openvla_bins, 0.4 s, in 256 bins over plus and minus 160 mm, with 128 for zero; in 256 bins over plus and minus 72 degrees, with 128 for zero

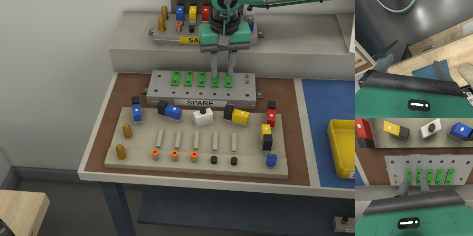R 110 -117 906, 5 70 71, -100 7 -1, 29. L -221 201 400, 5 70 72, -66 56 -50, 110. Base. Camera 636, -5 -69 -72

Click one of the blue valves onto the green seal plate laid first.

73 157 103 126 88 88 67 128 128 128 128 128 128 255 128 128 128
